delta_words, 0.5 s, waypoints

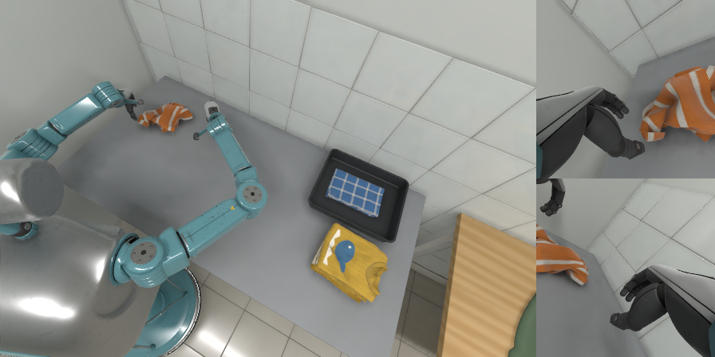R -178 795 711, -11 91 40, -23 -42 88, 36, tips 15 21 125, 21 73 125, 5 72 125. L -507 809 740, -1 100 4, 31 4 -95, 59, tips 15 -10 124, 21 -84 125, 4 -84 125. Base. Camera 1692, 6 88 47, 100 -7 0

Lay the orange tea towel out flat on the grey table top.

R right 0 open 1t500500500i500500500m500500500 L left 1 down 53 away 3 tipnear 2 ccw 7 tipright 1 open 1t500500500i500500500m500500500
